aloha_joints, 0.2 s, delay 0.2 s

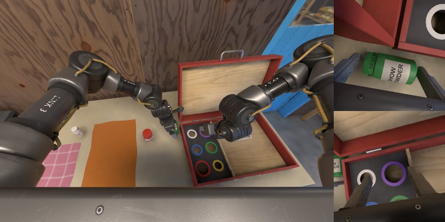R joints 95 26 -129 140 -67 -54 11, 424 -212 113, 50 8 -86, 16 -99 -1, 70. L joints 86 2 -125 91 -35 -7 95, 474 -42 20, 4 -34 -94, -99 -13 0, 110. Torso joints 781. Base. Head 0 54. Camera 123 0 667, 59 0 -81, 0 -100 0
[1.504, 0.030, -2.179, 1.591, -0.611, -0.114, 1.655, 1.00, 1.663, 0.454, -2.248, 2.445, -1.162, -0.936, 0.190, 0.63, 0.781, 0.000, 0.000, 0.000, -0.001, 0.943]

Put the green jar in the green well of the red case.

[1.502, 0.030, -2.180, 1.591, -0.611, -0.116, 1.654, 0.64, 1.663, 0.454, -2.248, 2.444, -1.162, -0.936, 0.189, 0.63, 0.781, 0.000, 0.000, 0.000, 0.000, 0.942]
